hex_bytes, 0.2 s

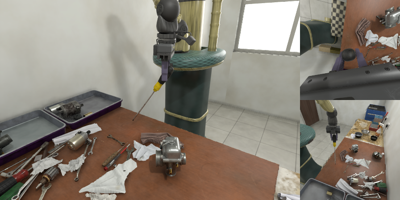R 53 194 651, -3 100 0, -23 0 -97, 33. Camera 437, -1 41 91, 100 3 0

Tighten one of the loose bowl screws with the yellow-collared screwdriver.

81D81376D800A8281BB97
